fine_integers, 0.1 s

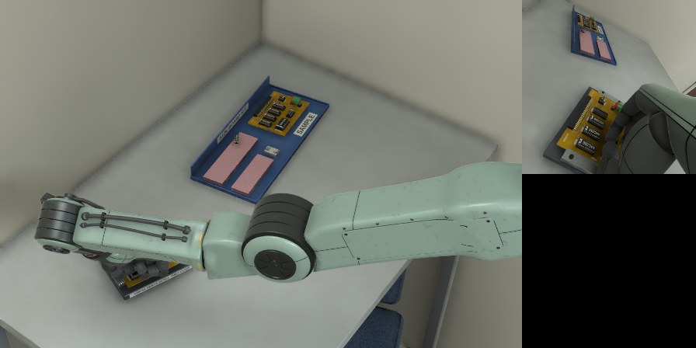R 708 165 26, 11 -2 -99, -35 -94 -2, 0, tips 22 46 127, 25 62 129, 8 52 89, -13 48 80. Base. Camera -57 782 1193, 45 -56 -69, -78 -63 1
70826,16493,2556,30815,-5594,1780,0,2200,4553,12673,2541,6241,12884,790,5240,8942,-1317,4841,7955,0,0,0

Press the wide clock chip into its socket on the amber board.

70698,16465,976,30806,-5542,1575,0,2199,4547,12869,2462,6574,13089,783,5246,8960,-1315,4841,7966,3,0,2
